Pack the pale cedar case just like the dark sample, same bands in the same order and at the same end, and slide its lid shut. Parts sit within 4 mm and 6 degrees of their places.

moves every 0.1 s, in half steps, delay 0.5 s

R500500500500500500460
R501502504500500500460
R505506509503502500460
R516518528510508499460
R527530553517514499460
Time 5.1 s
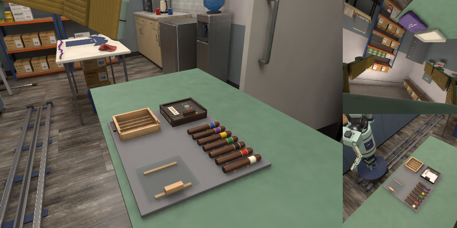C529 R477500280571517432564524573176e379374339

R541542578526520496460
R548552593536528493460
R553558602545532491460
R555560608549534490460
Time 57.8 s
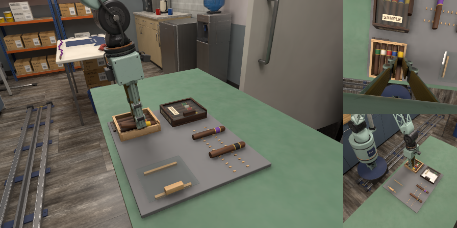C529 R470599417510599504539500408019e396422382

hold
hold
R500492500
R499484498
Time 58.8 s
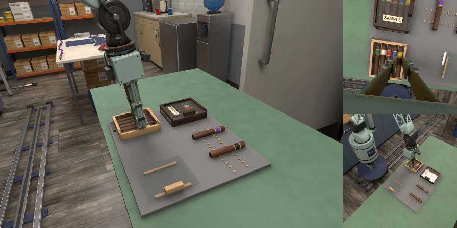C529 R470598417510599504540500408023e396421382

R541496394506500495500
R545500393505500493500
R543502393502500493500
R543506393501502492500
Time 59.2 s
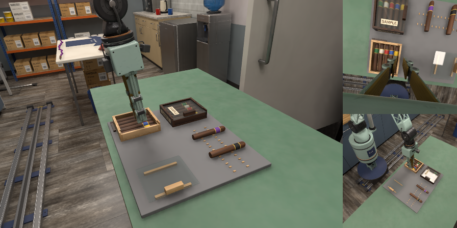C529 R473589408511599506539502408026e392416372

R543510393499502490500
R541512394498500488500
R542516398498500488500
R538514402497500490500
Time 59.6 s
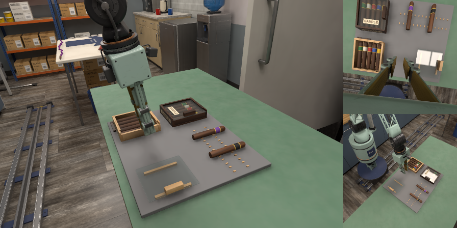C529 R480588389514598511540505408028e394415361

R533514419497500490500
R523512441495502491500
R514508464495502494500
R507504484
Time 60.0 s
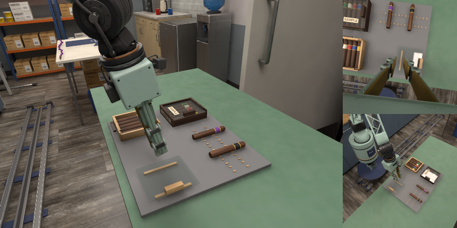C529 R489590367519597514540505408028e398417348

R500502494
hold
hold
hold
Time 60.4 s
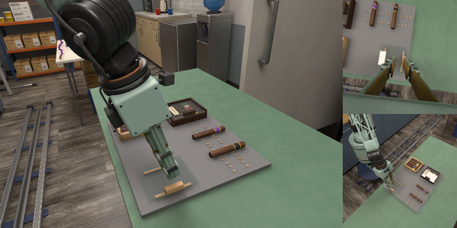C529 R496593349525596514540502409028e402419339

hold
R500506500
R499514498
R500526497500502500500
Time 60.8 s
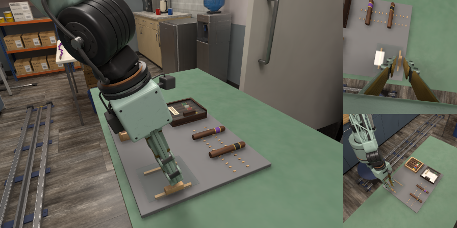C529 R497593347526596512540501408028e402419338

R500532497
R500534500
R500530500
R500520500
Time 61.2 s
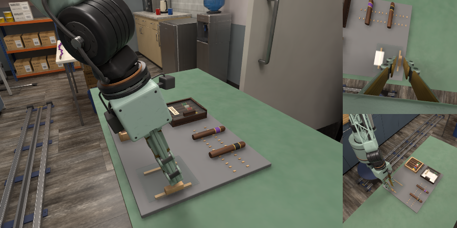C529 R497594347527596512540500408028e402419339

R499512498
hold
R500502500
hold
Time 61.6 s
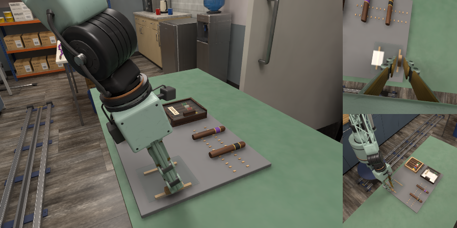C529 R497600347526596512539500408028e407422338

R500500500500500500479
hold
hold
hold
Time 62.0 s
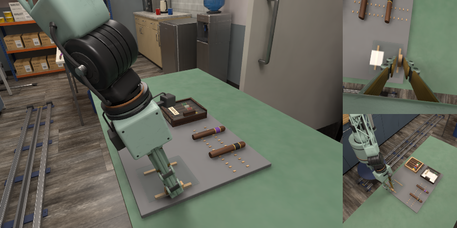C529 R497603346527596512539500408028e409424338

hold
hold
hold
hold
R500494500
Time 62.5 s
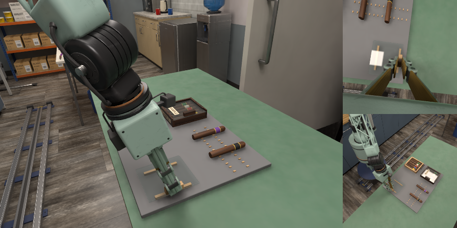C529 R497603346527596512539500408013e409424338

R498488501
R498472504
R496462511
R484462534497500500500
R474474562496500501500
R465484588
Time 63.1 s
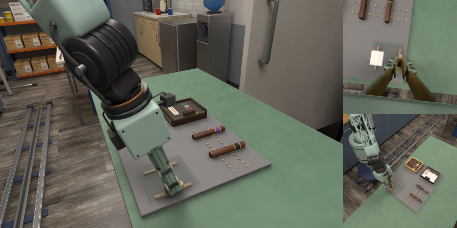C529 R496602347527596512539500408013e408423338

R457492600497500500500
R456500603
R458506599500498500500
R467508581
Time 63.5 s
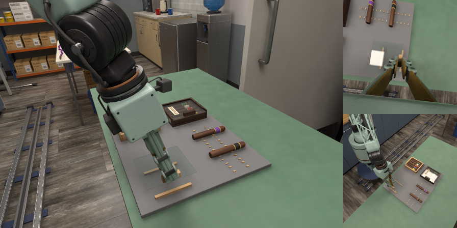C529 R495595351527596511539499408013e403419340

R474510562
R484506537503500500500
R493504519503500500500
R497500505
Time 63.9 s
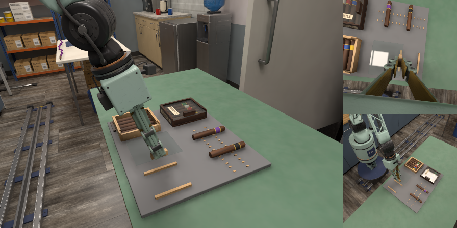C529 R486594372528596507539496408013e397416353

hold
hold
hold
hold
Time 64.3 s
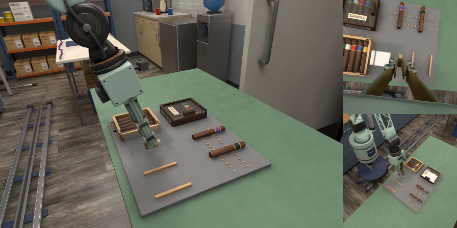C529 R481596384529596507539495408013e395416361

R498500501
R498500504
R495500507
R494500508
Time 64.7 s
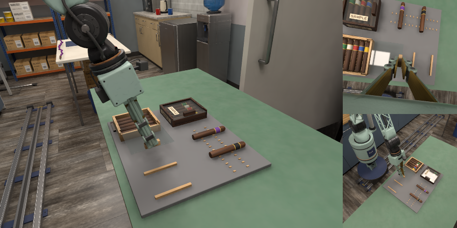C529 R481596384528596508539496408013e395416361

R495502510
R495504510
R495504510
R497502508503500500500
R498502510
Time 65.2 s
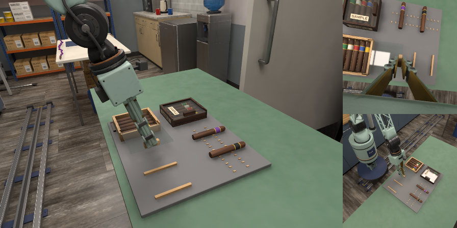C529 R481596385528596508539496408013e395416362

R498504510
R496502511
R495502510
R495500510
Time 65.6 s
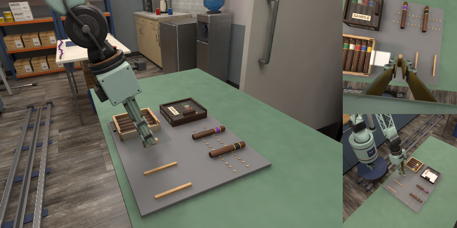C529 R479597387528596508539496408013e395416363

R497500508
R497502505
R500502503
hold
